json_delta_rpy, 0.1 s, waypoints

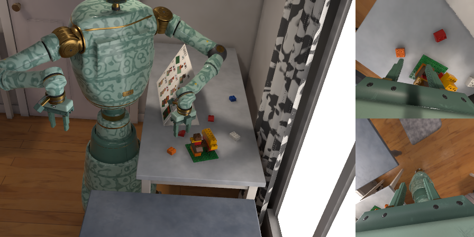R 303 -399 310, 0 0 -100, -81 -59 0, 45. L 391 147 104, -1 0 -100, 6 100 0, 58. Base. Camera 1481 -813 1265, -61 52 -60, 60 79 7

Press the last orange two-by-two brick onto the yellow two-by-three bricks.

{"right": {"position": {"x": 0.3, "y": -0.7, "z": -0.6}, "rotation": {"roll": 0.0, "pitch": -0.3, "yaw": -0.6}}, "left": {"position": {"x": 1.1, "y": -53.7, "z": -46.8}, "rotation": {"roll": 0.0, "pitch": -0.4, "yaw": 12.5}, "grip": 0.53}, "base": {"forward": -0.2, "left": 0.1, "turn_left": 0.0}}
